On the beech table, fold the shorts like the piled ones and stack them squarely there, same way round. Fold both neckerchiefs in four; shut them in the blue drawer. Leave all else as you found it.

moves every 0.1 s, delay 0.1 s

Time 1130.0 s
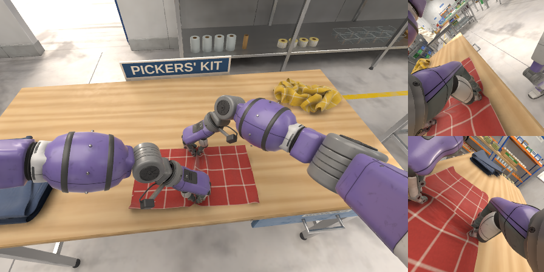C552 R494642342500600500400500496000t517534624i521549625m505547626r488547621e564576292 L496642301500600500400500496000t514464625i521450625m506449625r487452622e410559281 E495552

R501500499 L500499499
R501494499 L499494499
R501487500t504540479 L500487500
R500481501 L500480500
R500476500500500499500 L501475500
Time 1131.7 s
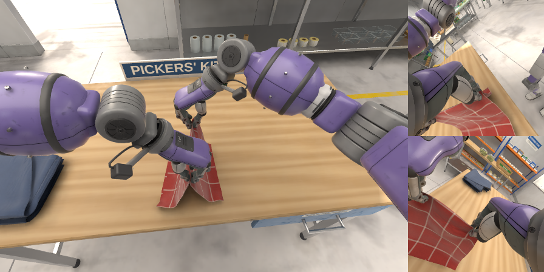C553 R491601340496600499400496493000t517534624i521549625m505547626r488547621e573562298 L494601299496600499400496492000t514464625i521450625m506449625r487453622e402537281 E495552

R485477496499499504500 L487476497499499503500
R480480495499499504500 L482479496500500504500
R477481496500499504500 L478481496500500504500
R477485496500499503500 L478484495499499503500
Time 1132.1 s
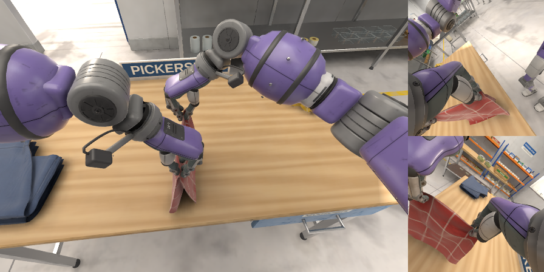C553 R485591338491600499401491492000t517534624i521549625m505547626r488547621e571559300 L489591297491600499401491491000t514464625i521450625m506449625r487453622e398531278 E495552

R479488497500500503500 L479487496499499503500e487489486
R484492497500500502500 L484492497e491491489
R488493498 L488494498500500502500
R493496499 L494497499
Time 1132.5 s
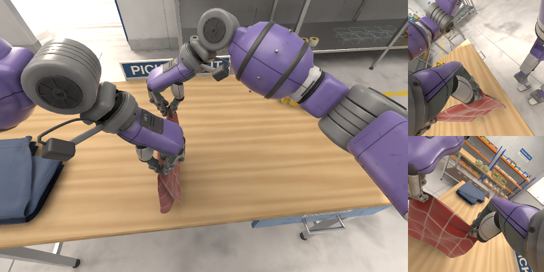C553 R477585336487599499401487491000t517534624i521549625m505547626r488547621e565558302 L480585295487599498401487490000t514464625i521450625m506449625r487453622e393526272 E495552

L498499499
R500501500
L500500500
hold
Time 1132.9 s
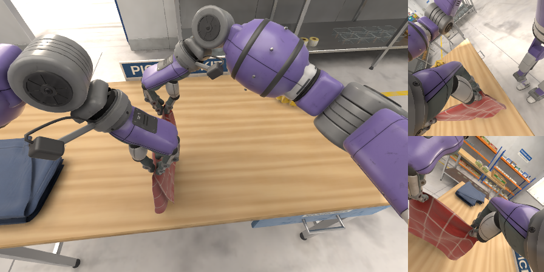C553 R475584336487599499401487491000t517534624i521549625m505547626r488547621e564557303 L479584295486599498401486490000t514464625i521450625m506449625r487453622e392526271 E495552

hold
hold
hold
hold
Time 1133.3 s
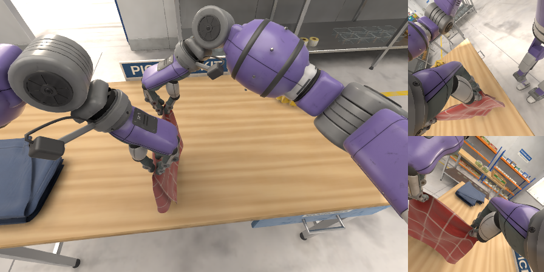C553 R475584336487599499401487491000t517534624i521549625m505547626r488547621e564558303 L479584295486599498401486490000t514464625i521450625m506449625r487453622e392526271 E495552

hold
hold
hold
hold
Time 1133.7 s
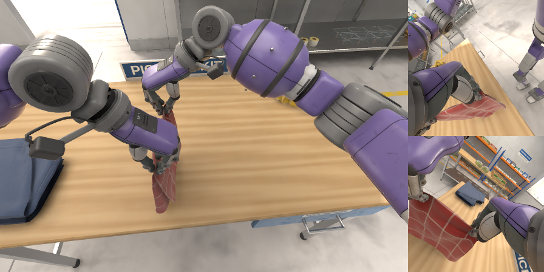C553 R475585336487599499401487491000t517534624i521549625m505547626r488547621e564558303 L479584295486599498401486490000t514464625i521450625m506449625r487453622e392526271 E495552

hold
hold
hold
hold
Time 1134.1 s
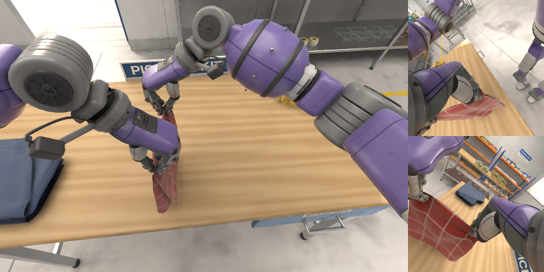C553 R475585336487599499401487491000t517534624i521549625m505547626r488547621e564558303 L479584295486599498401486490000t514464625i521450625m506449625r487453622e392526271 E495552

hold
hold
hold
hold
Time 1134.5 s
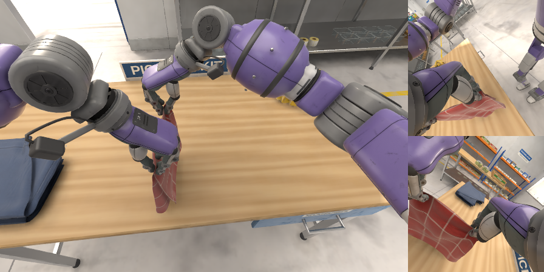C553 R475585336487599499401487491000t517534624i521549625m505547626r488547621e564558303 L479584295486599498401486490000t514464625i521450625m506449625r487453622e392526271 E495552

hold
R501503500500500501500 L501503500
R503507501500500502500 L503507500500500501500
R505510501499500502500 L504511500
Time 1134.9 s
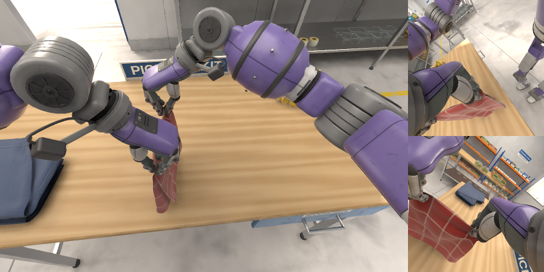C553 R475585336486599499401486491000t517534624i521549625m505547626r488547621e564558303 L479585295486599498401486490000t514464625i521450625m506449625r487453622e392526271 E495552

R507511502499500502500 L505512501500500502500
R509512502500499503500 L507512501499500502500
R511512502500500503500 L510513501499500502500
R515511502500500503500 L514513501500500503500
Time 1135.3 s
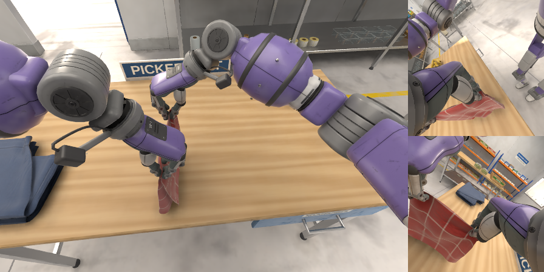C553 R478590337483598498402482490000t517534624i521549625m505547626r488547621e567561300 L481590295483599497402483491000t514464625i521450625m506449625r487453622e395528274 E495552

R519509502500500503500 L518511502500500503500
R524510502500500504500 L523509502500500504500
R526509503499500504500 L526509502500500504500
R526510502499500504500 L527510502500500504500
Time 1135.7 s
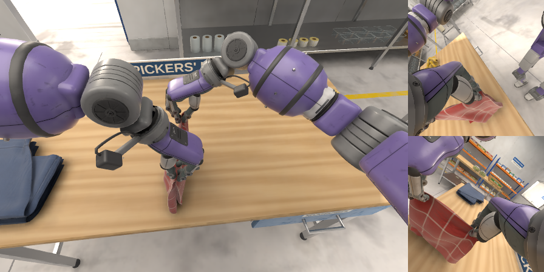C553 R486594338478597498403477491000t517534624i521549625m505547626r488547621e573565297 L489595296478598497403478491000t514464625i521450625m506449625r487453622e403530282 E495552

R524511502499500504500 L525511502500500503500e529501520
R522513502500500503500e515504490 L523512502500500503500
R521514503500500503500e513503491 L521513502500500503500
R520516502500500503500 L520516502500500503500
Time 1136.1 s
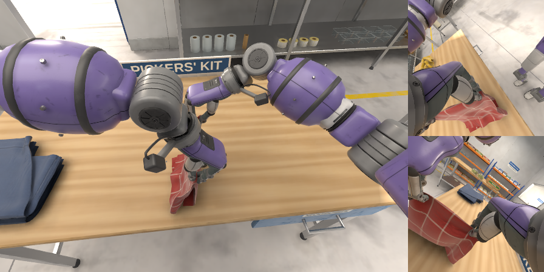C553 R496599339473596498404472491000t517534624i521549625m505547626r488547621e580568292 L499599297473596497404473491000t514464625i521450625m506449625r487453622e415531291 E495552

R519519501499500503500 L519518502500500503500
R518519502499500503500 L519518501500500503500
R518520502500500503500 L519519501500500503500
R518520502500500503500 L518520502500500503500
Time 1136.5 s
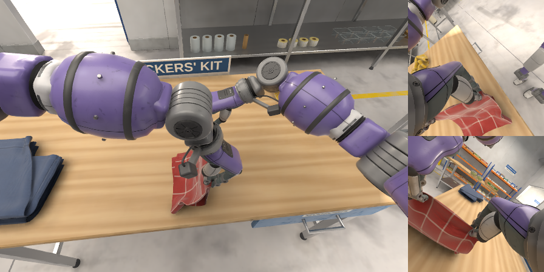C553 R504607339468595496406468491000t517534624i521549625m505547626r488547621e584571288 L507607298469595497406468491000t514464625i521450625m506449625r487453622e426535296 E495552

R518519502500500503500 L518520502500500503500
R518519502499500503500 L518520501500500503500
R517520501499500503500 L517519501500500503500
R517520502500500503500 L517520502500500503500
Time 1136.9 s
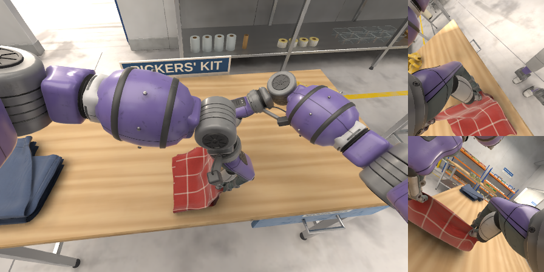C553 R511615340464593496407463491000t517534624i521549625m505547626r488547621e586574284 L515615299464593496407464491000t514464625i521450625m506449625r487453622e437540299 E495552

R516520502500500503500 L517520502500500503500
R516520502500500503500 L518520501500500503500
R516520501500500504500 L517520501500500504500
R516520501500500504500 L516520501500500504500
